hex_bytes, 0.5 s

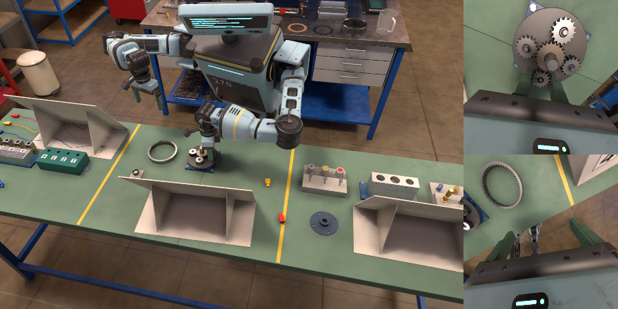R -385 879 1158, 0 100 -1, -88 0 48, 110. L -121 1001 967, 1 100 0, 4 0 100, 34. Base. Camera 1055, -2 72 69, 100 3 0

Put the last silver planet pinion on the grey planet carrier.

8008008008008008000007FF800860800800800FFA800800800
